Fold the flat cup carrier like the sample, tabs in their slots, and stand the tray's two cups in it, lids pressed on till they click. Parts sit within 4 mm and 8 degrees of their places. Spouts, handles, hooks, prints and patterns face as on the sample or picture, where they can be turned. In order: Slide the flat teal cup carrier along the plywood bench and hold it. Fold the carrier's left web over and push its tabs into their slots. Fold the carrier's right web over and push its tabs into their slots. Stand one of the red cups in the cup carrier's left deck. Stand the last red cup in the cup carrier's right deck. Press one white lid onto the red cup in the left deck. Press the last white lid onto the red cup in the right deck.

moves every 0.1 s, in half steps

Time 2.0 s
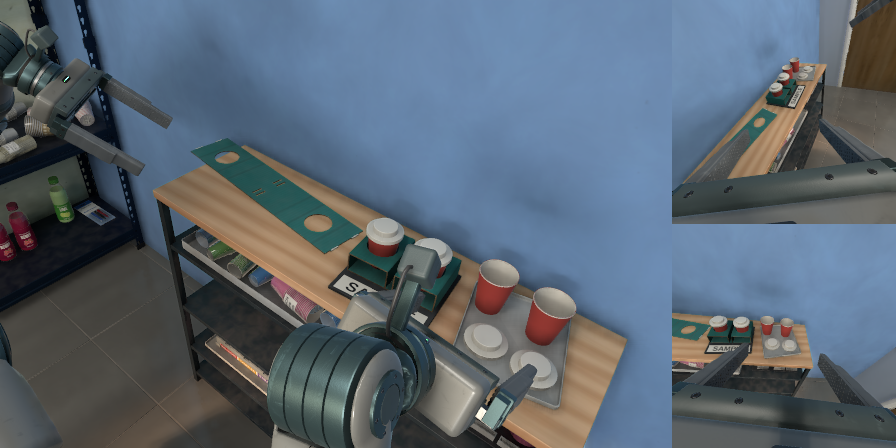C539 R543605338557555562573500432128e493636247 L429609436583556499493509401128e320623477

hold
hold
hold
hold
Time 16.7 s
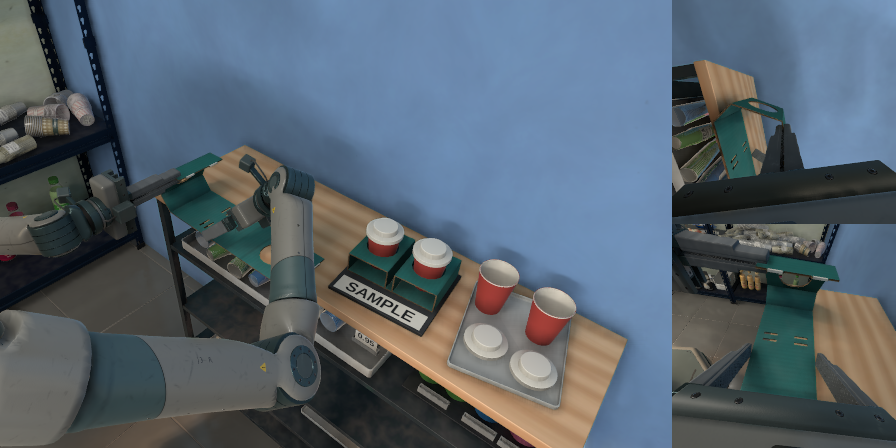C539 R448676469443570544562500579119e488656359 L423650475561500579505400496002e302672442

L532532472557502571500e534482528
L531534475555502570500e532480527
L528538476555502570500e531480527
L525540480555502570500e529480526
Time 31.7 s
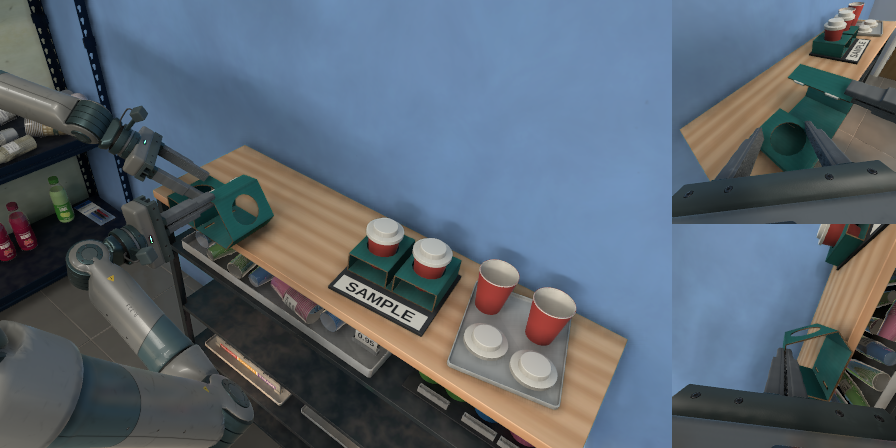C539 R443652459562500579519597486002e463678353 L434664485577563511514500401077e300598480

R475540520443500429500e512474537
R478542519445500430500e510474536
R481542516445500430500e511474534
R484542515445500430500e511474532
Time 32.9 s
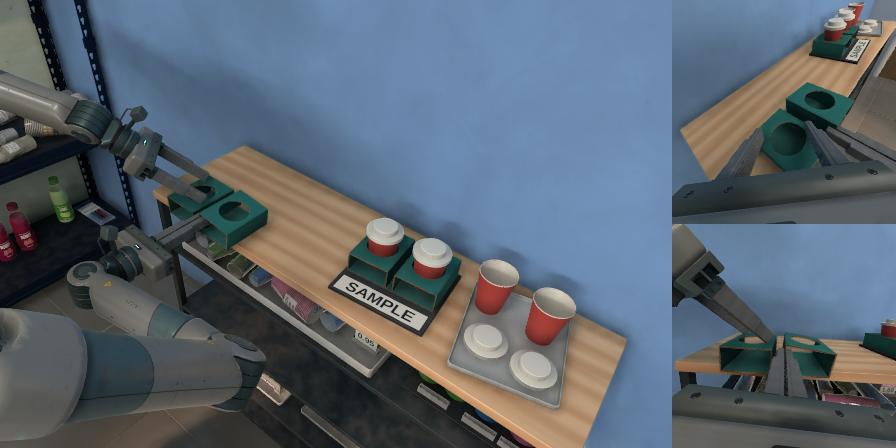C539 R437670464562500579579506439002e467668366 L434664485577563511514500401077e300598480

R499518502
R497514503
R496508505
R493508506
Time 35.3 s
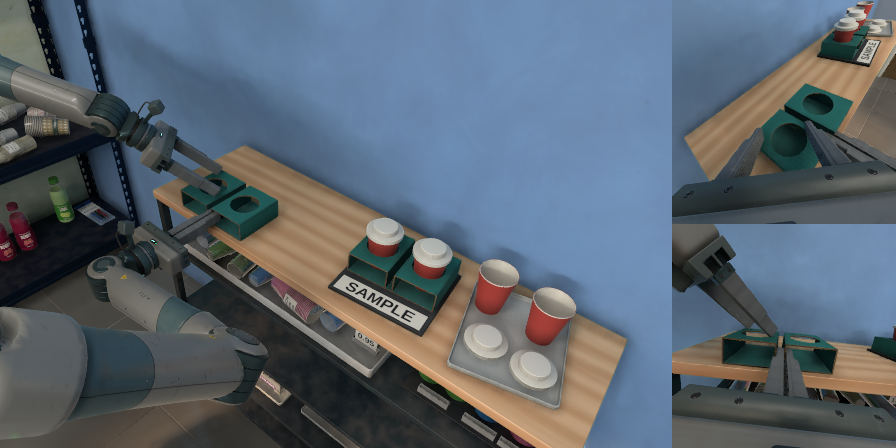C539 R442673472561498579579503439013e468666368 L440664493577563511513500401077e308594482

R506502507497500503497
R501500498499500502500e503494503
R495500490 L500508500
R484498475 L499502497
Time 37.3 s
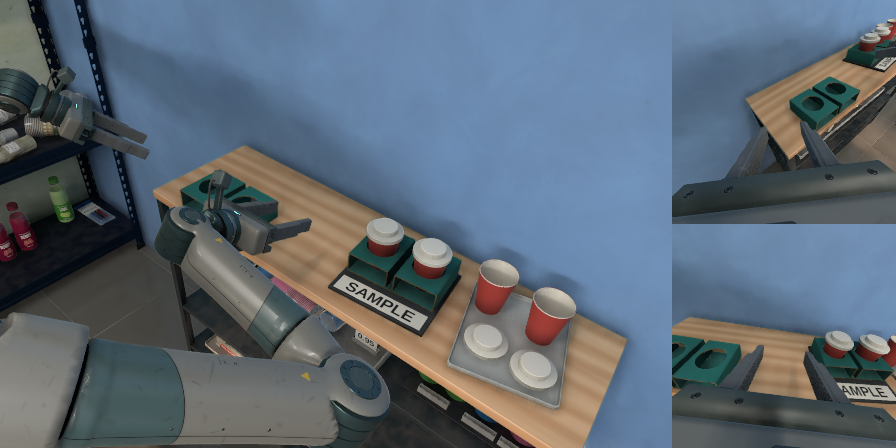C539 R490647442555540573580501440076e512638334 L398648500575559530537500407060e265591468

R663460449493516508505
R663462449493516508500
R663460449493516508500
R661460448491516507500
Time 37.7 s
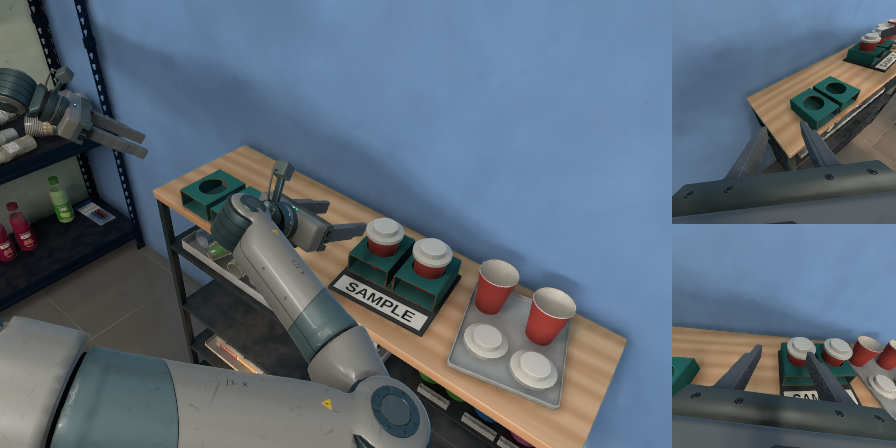C539 R515642435559546566574501433081e519626319 L397648500575559530537500407060e264591468

R661460448491514507500
R661460448491514507500
R661460448493514508500
R658458449493516508500
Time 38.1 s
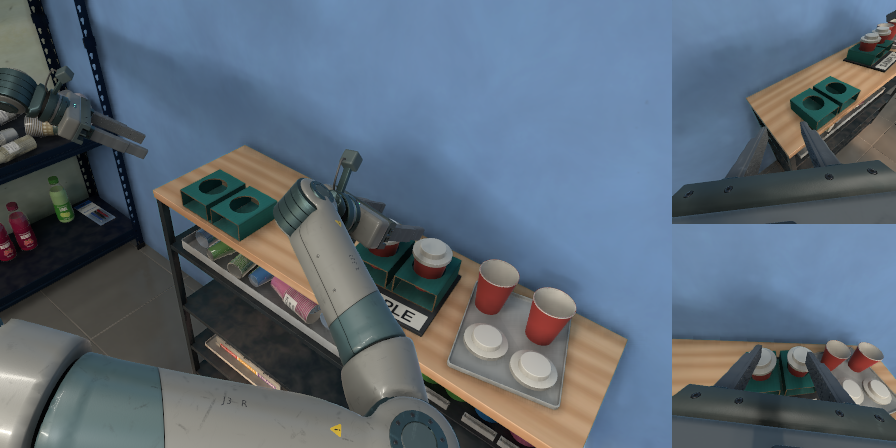C539 R540636427562552559569501428081e523616307 L397648500575559530537500407060e264591468

R657462448493516508500
R649472452493514508500
R637492456493512506500
R617520463494508504500
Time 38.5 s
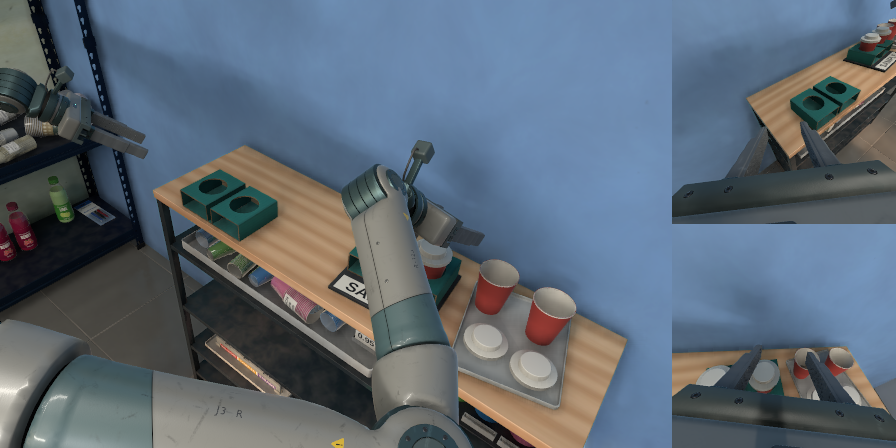C539 R564631420563557552563501423081e524610301 L397648500575559530537500407060e264591468

R596550468
R576572473497504501500
R559584480
R544576485
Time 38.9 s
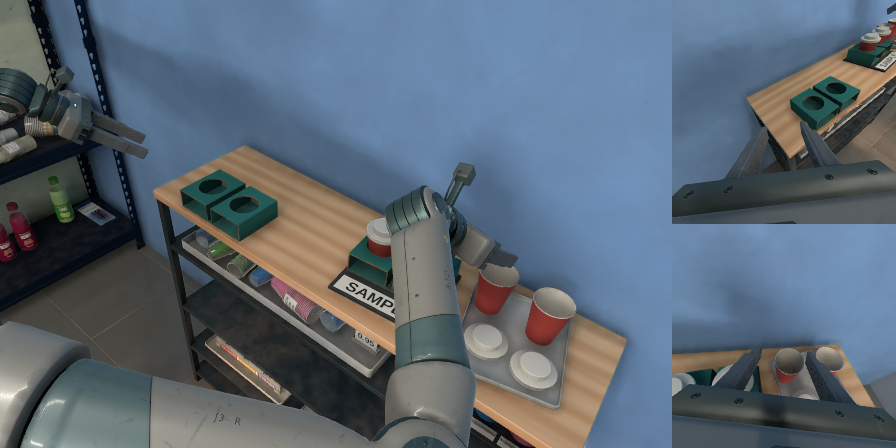C539 R578641416564559550561500421081e523611299 L397648500575559530537500407060e264591468

R532562489
R520538493
R510522495
hold
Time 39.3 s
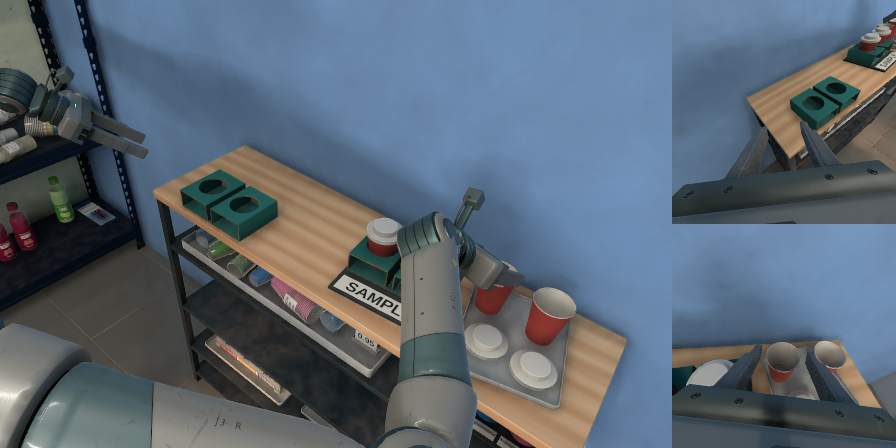C539 R582649415564559549561500421081e523614298 L397648500575559530537500407060e264591468

hold
hold
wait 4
R497496497
hold
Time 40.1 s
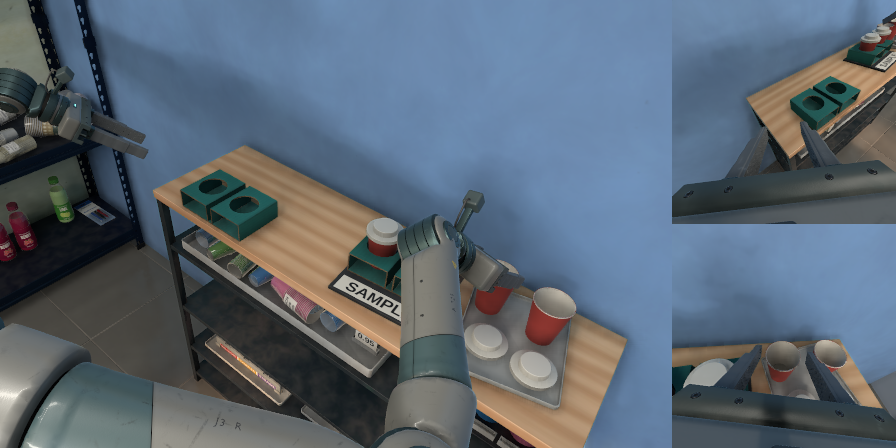C539 R582650415564559549561500421081e523614298 L397648500575559530537500407060e264591468

hold
hold
hold
R503514503
R508530507
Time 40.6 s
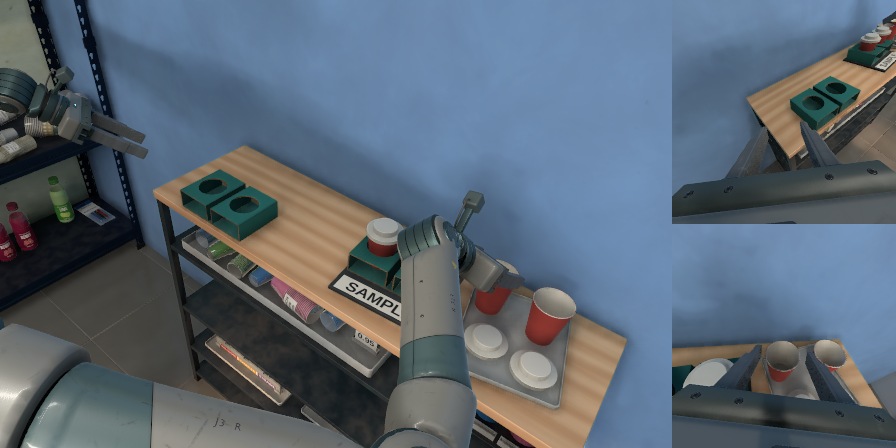C539 R583650415564559549561500421081e523614298 L397648500575559530537500407060e264591468

R517546513
R520552516 L498498499
R520542514
R517530513
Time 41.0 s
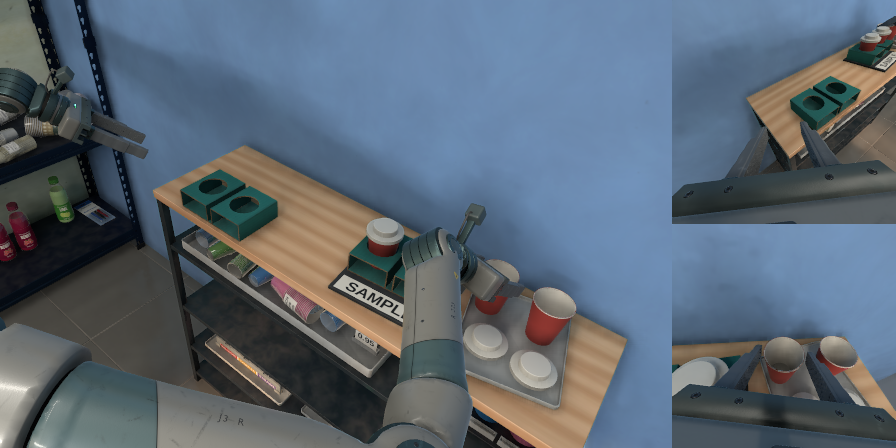C539 R586658417564559549561500421081e522617301 L397648500575559530537500407060e264591468

R510514508501500498500
hold
hold
R500498500500500500484
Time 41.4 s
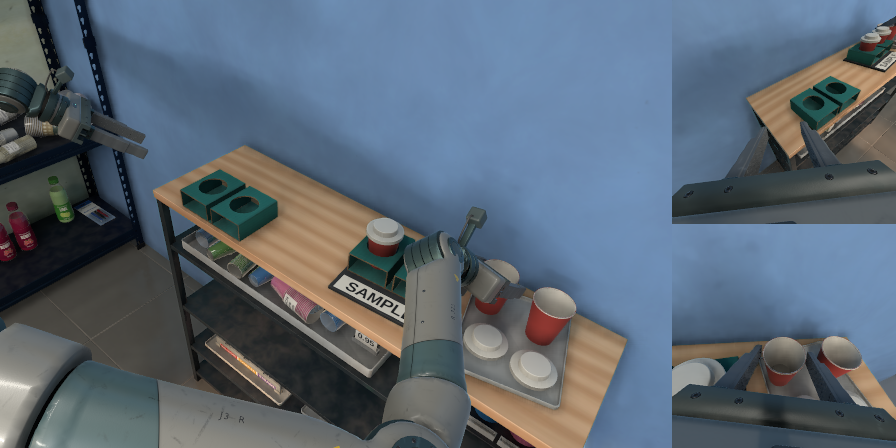C539 R587659418565558549561500421081e522618302 L397648500575559530537500407060e264591468

hold
hold
hold
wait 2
R499488497
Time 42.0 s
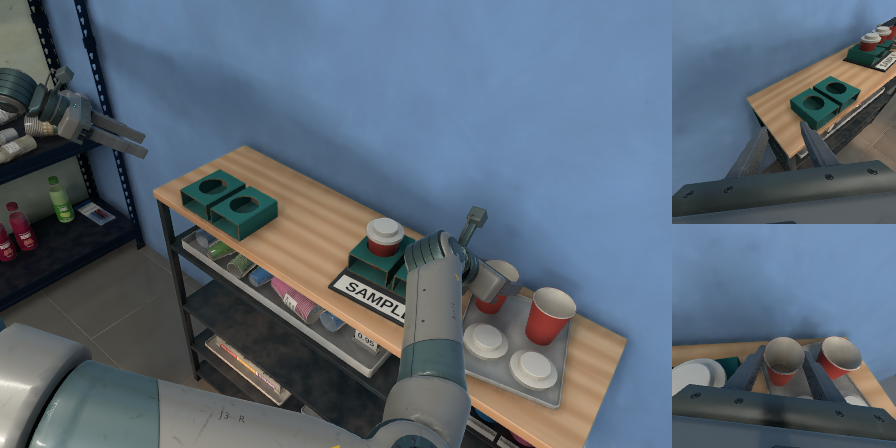C539 R587659418564559549561500421067e522618302 L397648500575559530537500407060e264591468

R499476497
R499450497
R498426499
R498402499
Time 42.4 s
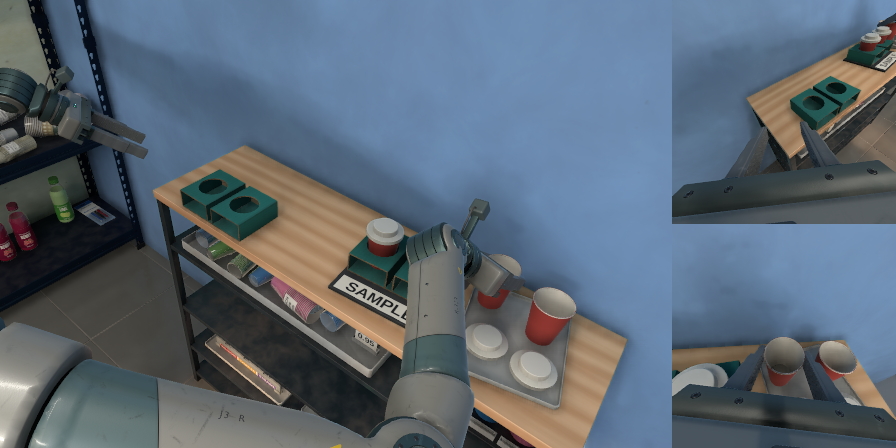C539 R587654418564558549561500421067e523616302 L397648500575559530537500407060e264591468

R496386499
R490380503
R478384507500496500500
R454398521500492500500
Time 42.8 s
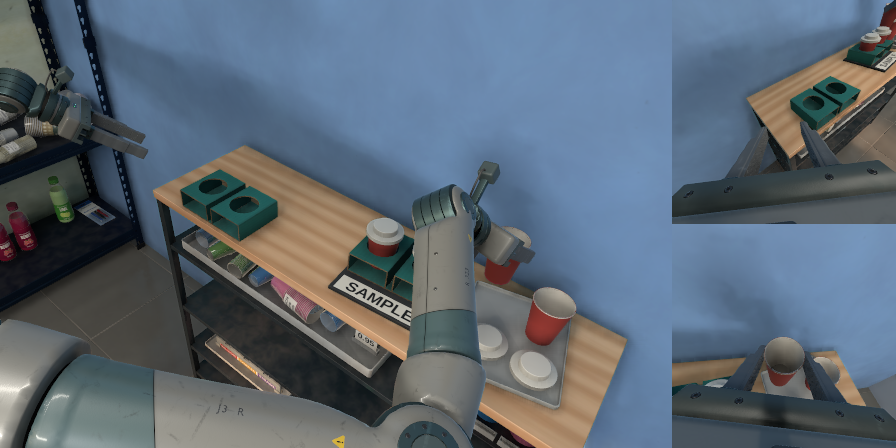C539 R586637419564558550561500421067e524610303 L397648500575559530537500407060e264591468

R427416534500488500500
R397434553500484500500
R375448564500480500500
R360460571500476500500
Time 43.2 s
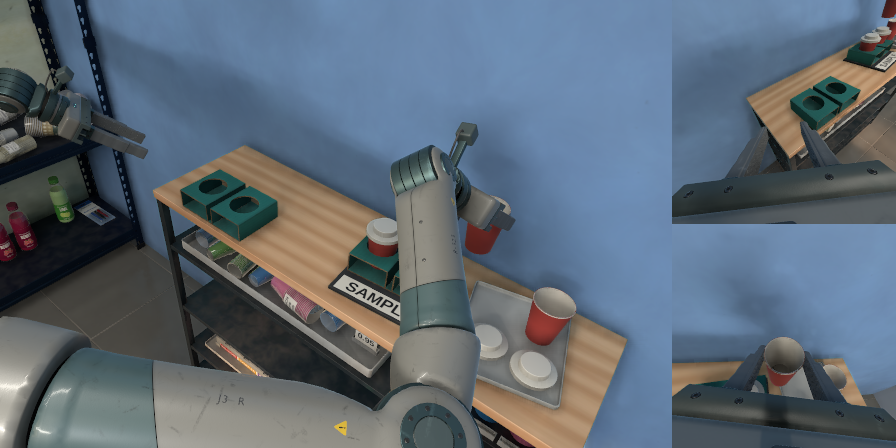C539 R573625425560559554567500426067e525607307 L397648500575559530537500407060e264591468

R352466574500474500500
R347474576500474500500
R345480576500474500500
R344488578500474500500
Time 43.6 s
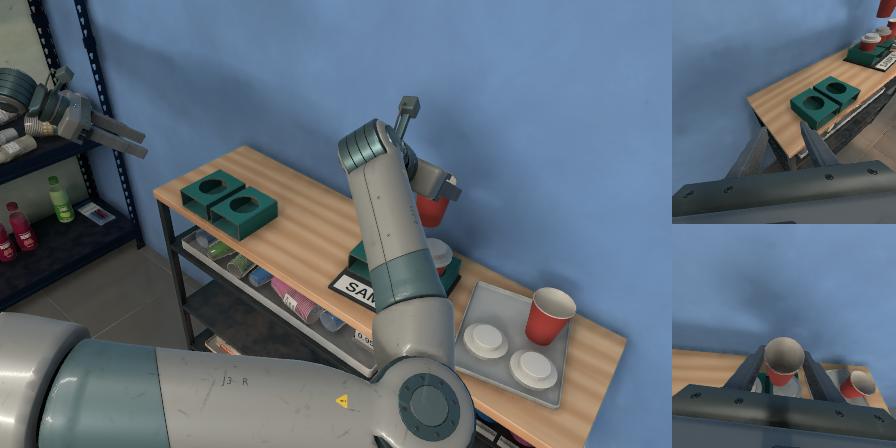C539 R550621437553558562576499435067e525607315 L397648500575559530537500407060e264591468

R342492577502474501500
R342498577502474501500
R343502575500474500500
R345508576500474500500
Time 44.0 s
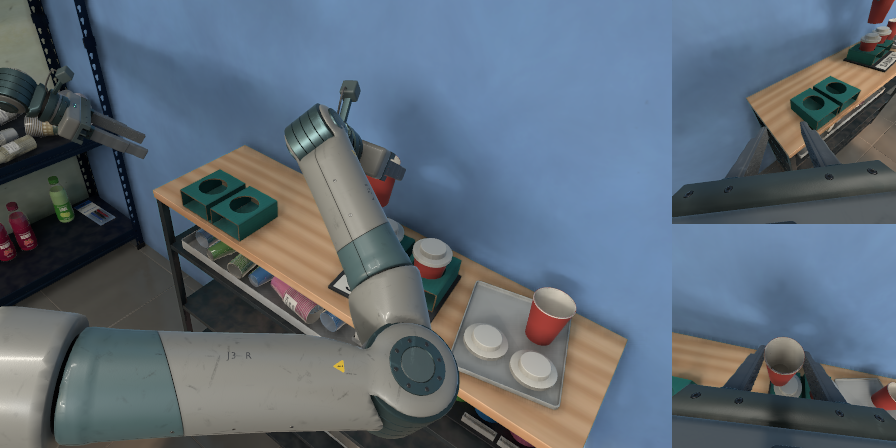C539 R525620449544558569584500446067e523609327 L397648500575559530537500407060e264591468

R345514576500474500500
R345520576500474500500
R346526574500474500500
R346530574500474500500
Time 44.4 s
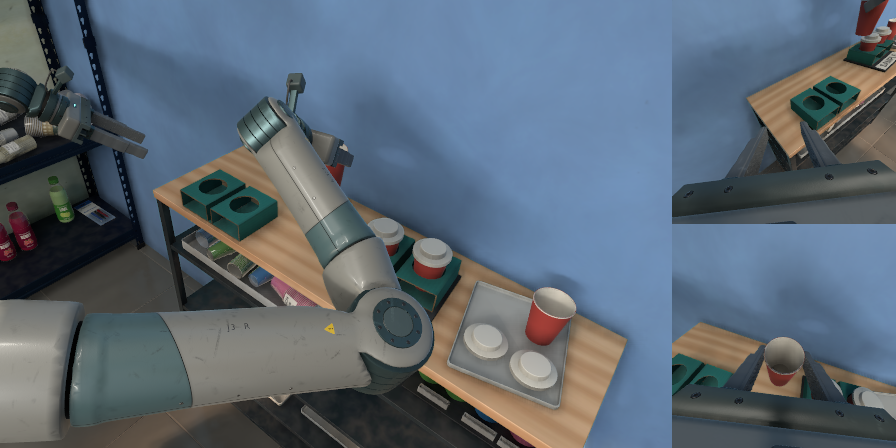C539 R502623461534558574591499458067e519612342 L397648500575559530537500407060e264591468

R346534572500474500500
R349540571499474502500
R351546570502474501500
R354552569502474501500
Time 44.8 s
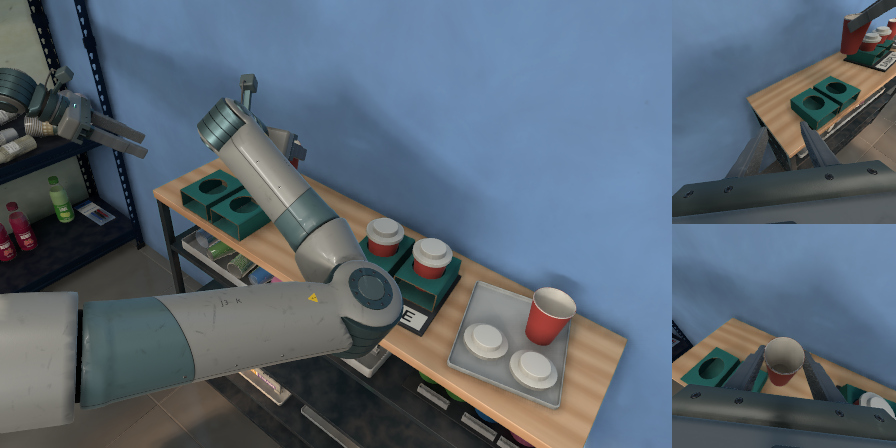C539 R478630473524559577596499471067e512616357 L397648500575559530537500407060e264591468

R355554567502476501500
R357554567500476500500
R360552564500480500500
R370544560500482500500
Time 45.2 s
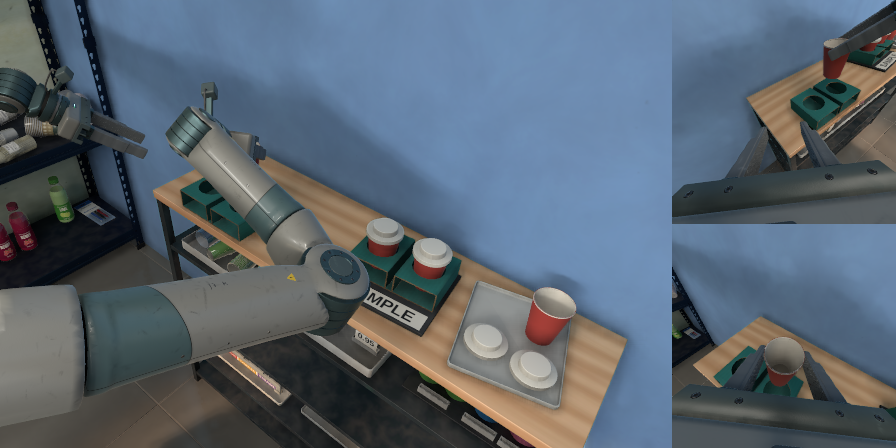C539 R456638483514559580599499483067e502622370 L397648500575559530537500407060e264591468

R384536552e431532570
R410526541500492500500
R431516529
R457508518
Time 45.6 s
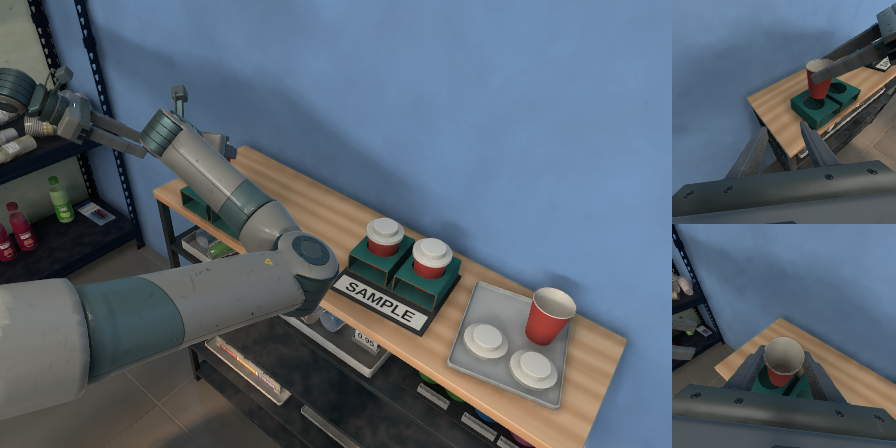C539 R440644491510559580599499489067e492625380 L397648500575559530537500407060e264591468

R475502510
hold
hold
hold
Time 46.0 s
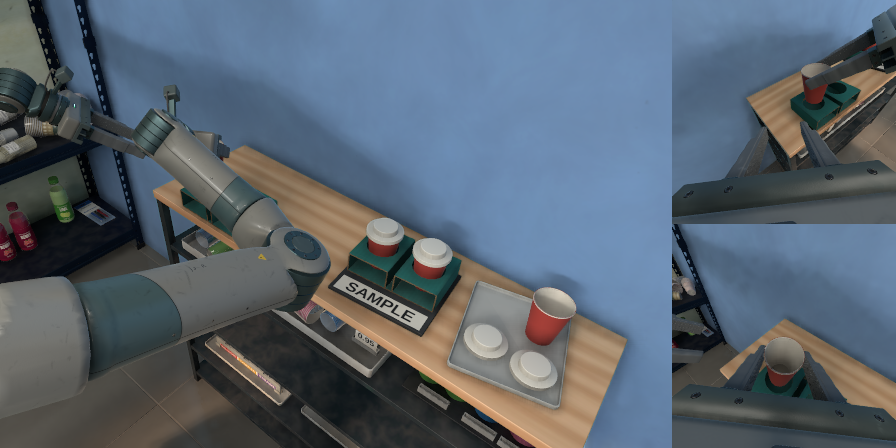C539 R437644493509559580599499489067e490626382 L397648500575559530537500407060e264591468

hold
hold
R501498496
R502498494
R504498495
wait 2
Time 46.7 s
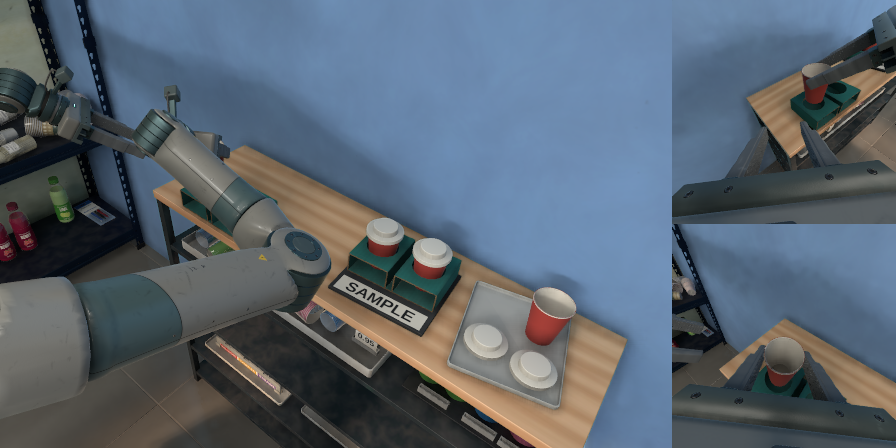C539 R437644492509559580599499489067e490626381 L397648500575559530537500407060e264591468

hold
R501512498
R501528496
R501554496
R501568496
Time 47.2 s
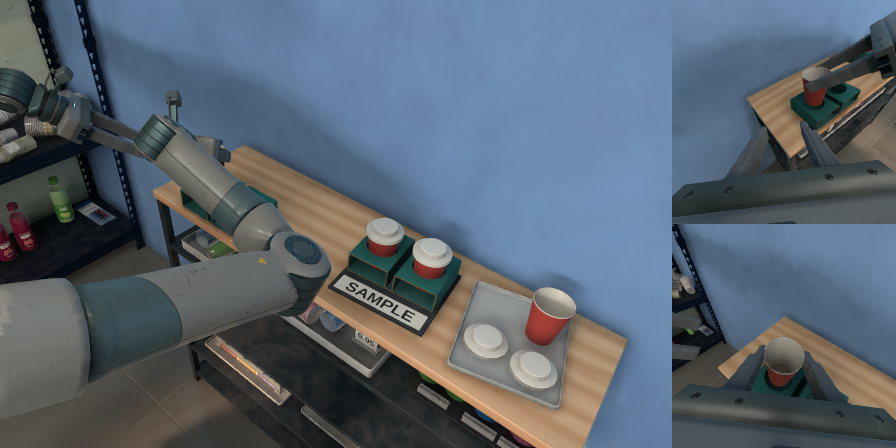C539 R437648492509559580599499489067e490628381 L397648500575559530537500407060e264591468

R501570498502500501500
R501562496
R501544498
R501530496500500500516
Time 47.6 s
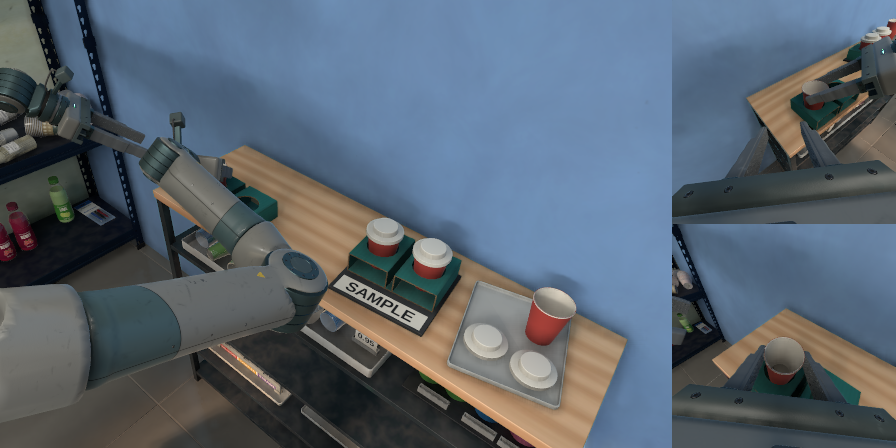C539 R437658492509558581599499489067e489634378 L397648500575559530537500407060e264591468

hold
hold
hold
hold
hold
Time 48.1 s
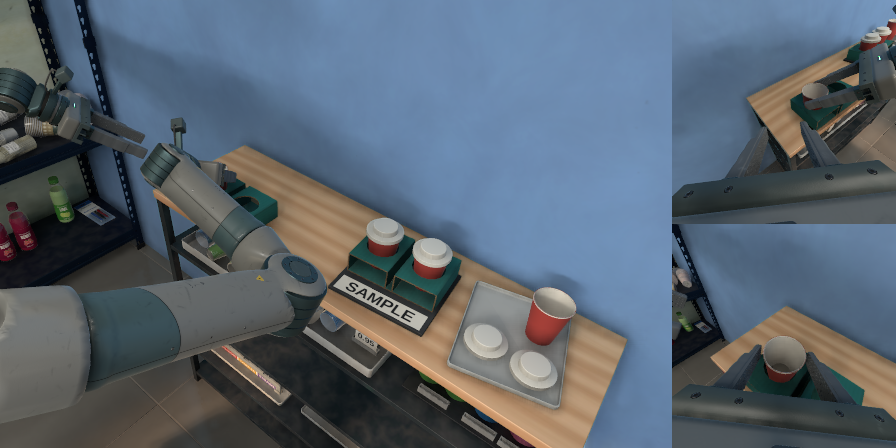C539 R437660492509559581599499489083e489635377 L397648500575559530537500407060e264591468

R499492491
R499484485
R496468471
R499456459
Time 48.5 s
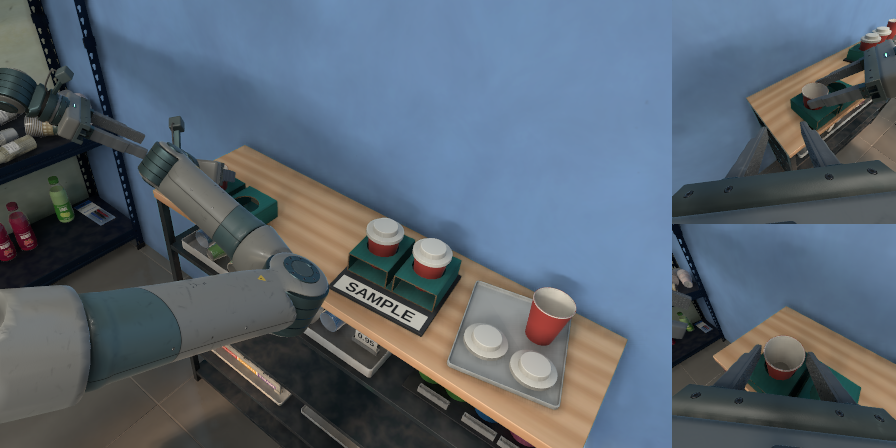C539 R437658490509558581599499489083e490634377 L397648500575559530537500407060e264591468

R506444445500502500500e523486483
R523440434500506500500
R553446428500510500500
R584454425500516500500
